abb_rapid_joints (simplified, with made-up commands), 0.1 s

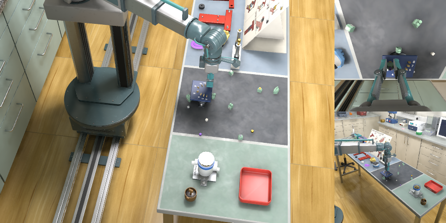R joints -60 90 130 121 0 -90 148, 402 618 928, 0 0 -100, 100 4 0, 17. Torso joints 661. Base. Camera 1635 642 2367, -59 -10 -80, -15 99 -1
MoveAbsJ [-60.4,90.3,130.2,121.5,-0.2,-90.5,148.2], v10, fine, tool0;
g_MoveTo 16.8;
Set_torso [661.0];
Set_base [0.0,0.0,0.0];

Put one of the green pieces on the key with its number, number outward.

MoveAbsJ [-60.3,90.3,130.6,121.9,0.3,-90.3,148.1], v20, fine, tool0;
g_MoveTo 14.9;
